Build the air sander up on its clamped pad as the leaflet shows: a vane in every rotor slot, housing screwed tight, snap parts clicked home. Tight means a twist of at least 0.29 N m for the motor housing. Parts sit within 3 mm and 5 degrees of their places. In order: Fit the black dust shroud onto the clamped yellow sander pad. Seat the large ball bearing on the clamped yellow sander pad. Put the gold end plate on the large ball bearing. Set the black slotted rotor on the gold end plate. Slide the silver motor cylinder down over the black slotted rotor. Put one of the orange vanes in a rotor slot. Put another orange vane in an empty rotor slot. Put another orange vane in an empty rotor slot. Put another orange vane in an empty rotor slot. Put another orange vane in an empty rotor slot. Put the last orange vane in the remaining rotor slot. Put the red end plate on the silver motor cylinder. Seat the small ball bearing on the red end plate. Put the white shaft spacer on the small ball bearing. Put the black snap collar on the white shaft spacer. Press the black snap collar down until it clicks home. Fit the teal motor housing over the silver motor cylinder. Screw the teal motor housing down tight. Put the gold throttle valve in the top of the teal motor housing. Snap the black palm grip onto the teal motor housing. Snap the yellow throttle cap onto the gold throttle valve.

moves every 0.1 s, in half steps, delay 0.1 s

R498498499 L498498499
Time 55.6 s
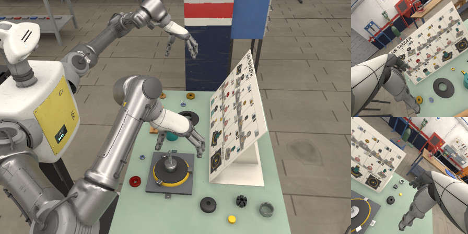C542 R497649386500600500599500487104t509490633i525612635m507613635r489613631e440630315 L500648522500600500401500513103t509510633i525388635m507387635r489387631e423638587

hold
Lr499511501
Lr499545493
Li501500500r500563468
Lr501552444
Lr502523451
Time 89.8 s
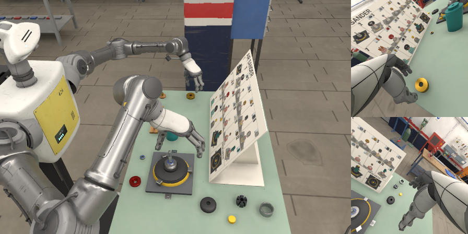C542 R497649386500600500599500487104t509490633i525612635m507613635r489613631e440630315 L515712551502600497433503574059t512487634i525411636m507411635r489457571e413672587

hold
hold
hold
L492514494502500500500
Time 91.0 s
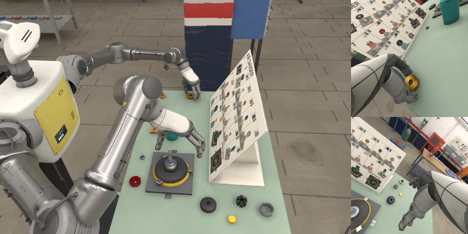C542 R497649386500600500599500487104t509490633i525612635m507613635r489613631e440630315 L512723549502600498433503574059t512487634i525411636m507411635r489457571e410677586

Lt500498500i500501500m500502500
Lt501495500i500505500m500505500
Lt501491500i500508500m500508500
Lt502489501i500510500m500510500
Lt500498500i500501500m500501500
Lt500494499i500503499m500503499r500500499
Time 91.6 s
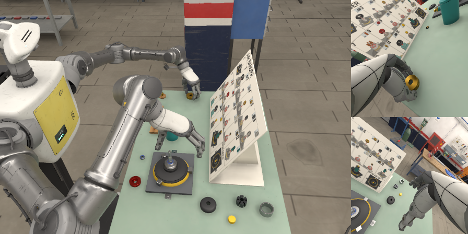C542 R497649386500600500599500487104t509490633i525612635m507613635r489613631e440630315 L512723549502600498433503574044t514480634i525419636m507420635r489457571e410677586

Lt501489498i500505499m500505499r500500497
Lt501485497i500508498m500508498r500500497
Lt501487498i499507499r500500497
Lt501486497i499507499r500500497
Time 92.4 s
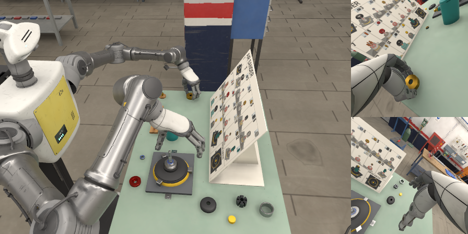C542 R497649386500600500599500487104t509490633i525612635m507613635r489613631e440630315 L512723549502600498433503574039t514477634i526421635m507422635r489456565e410677586

L497484497t501487498r500499497
L498468492t501487498r500499498
L494454477t501486498
L490444459t501486497r500498499
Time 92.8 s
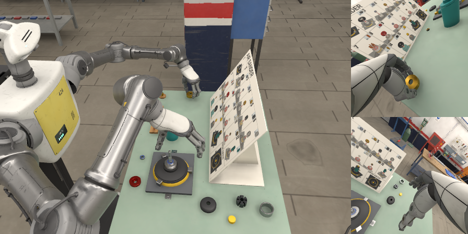C542 R497649386500600500599500487104t509490633i525612635m507613635r489613631e440630315 L512719548502600498433503574039t514477634i526421635m507422635r489455561e410676587

L485444434t501486497
L482446414t501486497
L479454402t501487497
L478462396t501487498
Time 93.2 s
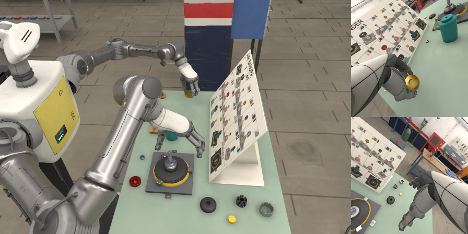C542 R497649386500600500599500487104t509490633i525612635m507613635r489613631e440630315 L509708533503600499432503574039t514477634i526421635m507422635r489453560e412672587

L478466394t501487498
L479468394t501487498
L478472394t501486497e554526468
L478472394t501486497
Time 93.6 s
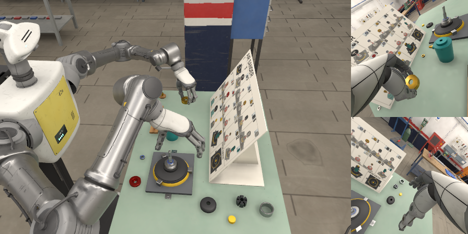C542 R497649386500600500599500487104t509490633i525612635m507613635r489613631e440630315 L505701510502600499432503574039t514477634i526421635m507422635r489453560e420673584

L479472392t501486497
L479472392t500487497
L477472392t500487497
L478472394t500487497
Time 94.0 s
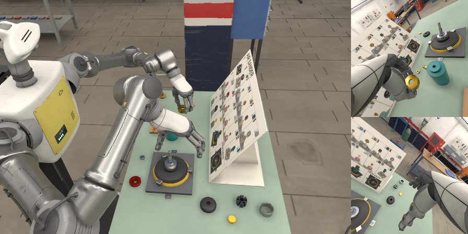C542 R497649386500600500599500487104t509490633i525612635m507613635r489613631e440629315 L501697490502600499432503574039t514477634i526421635m507422635r489453560e433678575

L478474394t500487498
L478474394t500487498
L478472394t500487498
L478472394t500486497e575510405
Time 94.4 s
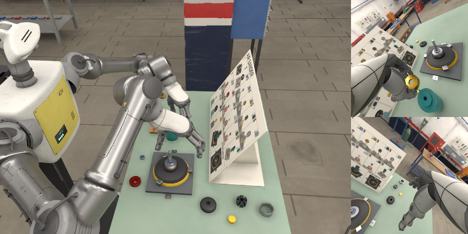C542 R497649386500600500599500487104t509490633i525612635m507613635r489613631e440629315 L496691464502600498432503574039t514477634i526421635m507422635r489453560e449680561

L478474394t500486497
L477476392t500486497
L478478394t500487497
L478484398t500487497
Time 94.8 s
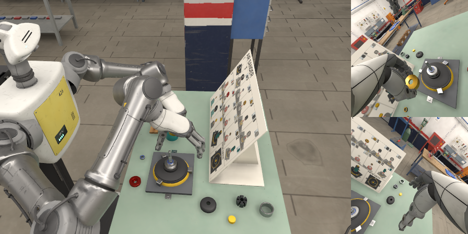C542 R497649386500600500599500487104t509490633i525612635m507613635r489613631e440630315 L492686444502600499432503574039t514477634i526421635m507422635r489453560e465681540

L480494412t500487497
L482504430t500486498
L488514453t500486498
L492518477t500486498
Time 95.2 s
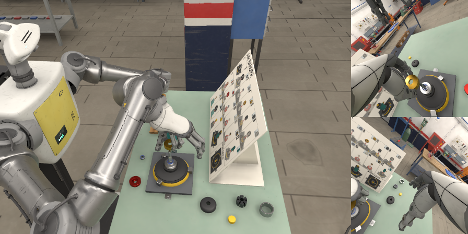C542 R497649386500600500599500487104t509490633i525612635m507613635r489613631e440630315 L488686423502600499433502574039t514477634i526421635m507422635r489453560e473680521

L496512493t500486497
Lt500486497
Lt500486497
Lt500487497
Lt500487497
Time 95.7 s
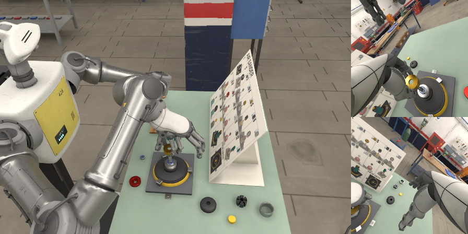C542 R497649386500600500599500487104t509490633i525612635m507613635r489613631e440630315 L487688421502600498433503574039t514477634i526421635m507422635r489453560e473682518

Lt500486497
L497498505t500486497
Lt500486497
L499500504t500486497
Lt500487497
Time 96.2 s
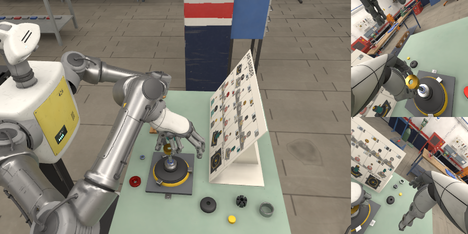C542 R497649386500600500599500487104t509490633i525612635m507613635r489613631e440630315 L487688421502600498433503574039t514477634i526421635m507422635r489453560e472682519

Lt500487497
Lt500486497
L496500501t500486498m500506499
L494506501t500486498
L495512503t500486498
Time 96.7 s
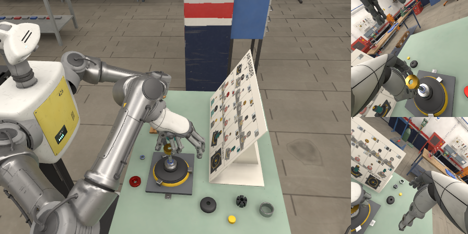C542 R497649386500600500599500487104t509490633i525612635m507613635r489613631e440630315 L487688422502600498433503574039t514477634i526421635m507422635r489453560e472682519

L497514503t500486497
L498518500t500486497
L498522500t500486497
L499524502t500487497i499508499
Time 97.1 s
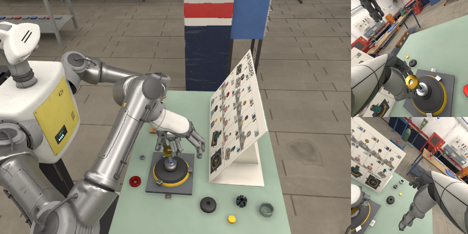C542 R497649386500600500599500487104t509490633i525612635m507613635r489613631e440630315 L487692422502600498433503574039t514477634i526421635m507422635r489453560e471684520

L499524502t500487497
L498526500t500487497
L498528500t500486497
L496528501t500486497
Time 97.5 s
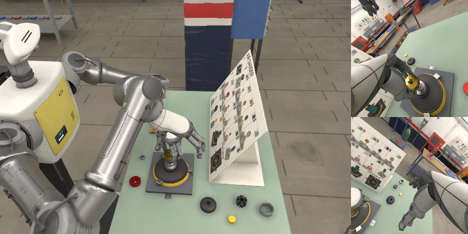C542 R497649386500600500599500487104t509490633i525612635m507613635r489613631e440630315 L487698422502600498433503574039t514477634i526421635m507422635r489453560e469688521

L497528503t500486497
L499528502t500486497
L499524502t500486497
L498516500t500486497
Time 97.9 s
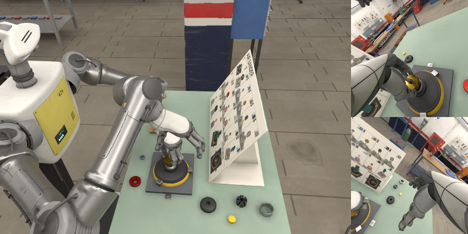C542 R497649386500600500599500487104t509490633i525612635m507613635r489613631e440630315 L487704422502600498433503574039t514477634i526421636m507422635r489453560e466692522

Lt500486497
Lt500486497
Lt500486497
Lt500486497
Lt500493499i499504499m500503499
L498500500t500501500i500501500m500501500
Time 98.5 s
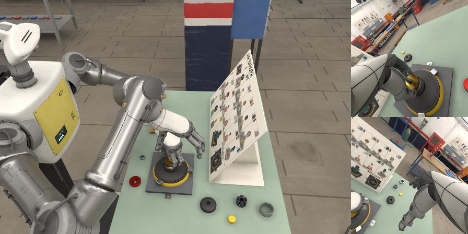C542 R497649386500600500599500487104t509490633i525612635m507613635r489613631e440630315 L487707422502600498433503574039t514477634i526421636m507422635r489453560e465693522

Li500499500m500499500
hold
L497496503t500500499i500498500m500498500
Lt500501500
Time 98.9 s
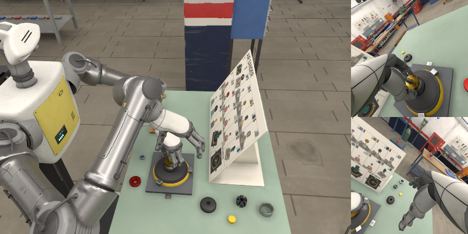C542 R497649386500600500599500487104t509490633i525612635m507613635r489613631e440630315 L487707422502600498433503574043t514479634i526420636m507420635r489453560e465693522

L499490502t499505500i500495500m500495500
L498480500t499507500i500493500m500492500r500502505
L498472500t499508500i500492500m500491500r500503507
L498470500r500503507
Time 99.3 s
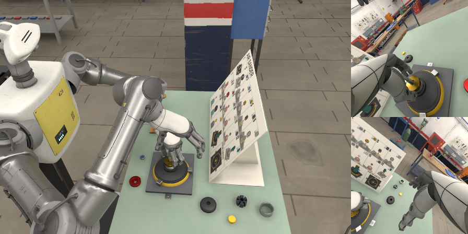C542 R497649386500600500599500487104t509490633i525612635m507613635r489613631e440630315 L487704422503600498433503574055t513485634i526413636m507413636r489455563e466692522

L498474500m500498500r500501506
hold
hold
Lr500500501
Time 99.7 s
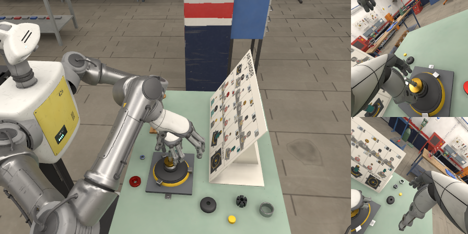C542 R497649386500600500599500487104t509490633i525612635m507613635r489613631e440630315 L487700422503600498433503574062t512488634i526410636m507410636r489457570e468690521

hold
Li500499500m500501500
Lt499505501i498493501m499513495
Lt498513501i494485501m498532478
Lt497518499i493483499m499538459
Lt498515498i493487497m501526457
